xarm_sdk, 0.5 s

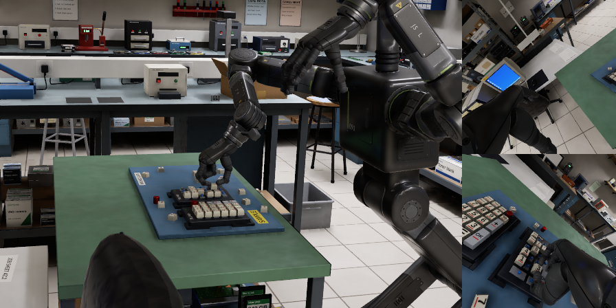R 473 -97 45, 0 0 -100, 100 1 0, 5, tips 18 32 107, 18 60 109, 7 45 62, -10 43 56, -22 42 51. L 419 443 412, 0 0 -100, -100 0 0, 96, tips 15 12 123, 21 -106 124, 4 -106 125, -13 -107 122, -28 -104 102. Base. Camera 909 1575 589, -27 -93 -25, -96 27 4
right.set_servo_cartesian([472.6, -97.1, 45.3, 180.0, 0.1, 90.4])
right.set_gripper_position(48)
right.move_thumb(18.3, 32.2, 106.7)
right.move_index(18.3, 60.0, 108.6)
right.move_middle(6.6, 45.3, 62.4)
right.move_ring(-9.9, 42.9, 55.8)
right.move_little(-21.7, 41.8, 50.5)
left.set_servo_cartesian([419.4, 443.0, 412.0, 179.9, -0.1, -89.9])
left.set_gripper_position(850)
left.move_thumb(15.1, 12.0, 123.1)
left.move_index(21.1, -105.7, 124.2)
left.move_middle(4.0, -106.2, 125.3)
left.move_ring(-12.5, -106.9, 121.5)
left.move_little(-28.1, -104.4, 102.2)
base.move(0.0, 0.0, 0.0)

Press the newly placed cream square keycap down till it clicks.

right.set_servo_cartesian([470.4, -98.1, 45.5, 180.4, 0.1, 91.2])
right.set_gripper_position(134)
right.move_thumb(17.8, 26.5, 106.5)
right.move_index(17.2, 67.9, 108.0)
right.move_middle(6.6, 44.3, 67.9)
right.move_ring(-9.9, 41.4, 59.9)
right.move_little(-21.2, 40.3, 53.6)
left.set_servo_cartesian([419.4, 442.8, 412.1, 179.8, 0.0, -89.9])
base.move(0.1, 0.2, 0.0)
